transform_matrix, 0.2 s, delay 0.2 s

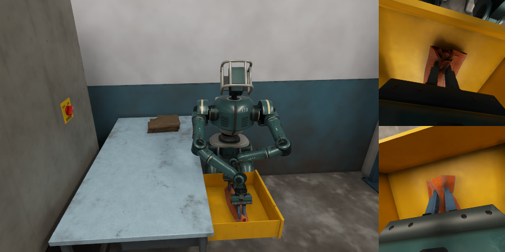R 582 7 698, 36 5 -93, 11 -99 -1, 15. L 349 -23 697, 5 0 -100, -11 99 -1, 16. Base. Camera 1581 -216 1686, -91 -5 -41, -5 100 -1
right matrix: 0.924 0.115 0.365 0.582 0.104 -0.993 0.048 0.007 0.368 -0.006 -0.930 0.698; gripper: 0.015
left matrix: -0.992 -0.112 0.051 0.349 -0.113 0.994 -0.005 -0.023 -0.050 -0.010 -0.999 0.697; gripper: 0.016
base: 0.000 0.000 0.000

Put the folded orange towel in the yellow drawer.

right matrix: 0.924 0.115 0.366 0.583 0.104 -0.993 0.050 0.004 0.369 -0.008 -0.929 0.684; gripper: 0.009
left matrix: -0.992 -0.114 0.050 0.350 -0.114 0.993 -0.006 -0.027 -0.049 -0.012 -0.999 0.683; gripper: 0.009
